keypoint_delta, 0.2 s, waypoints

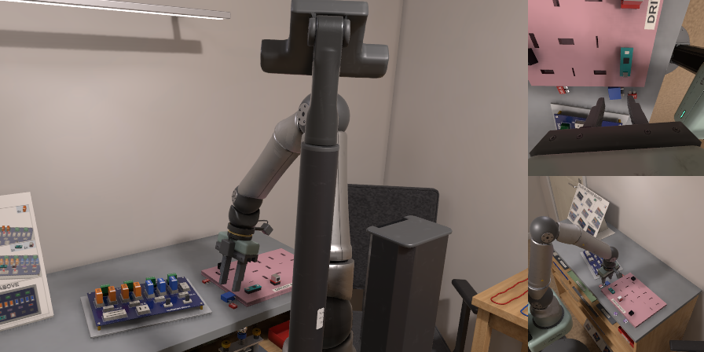R -61 578 1135, -16 98 -14, 70 1 -72, 40. Base. Camera 625, 1 25 97, 100 -4 0

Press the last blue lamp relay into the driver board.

R501504499499500501499500501 B500500500
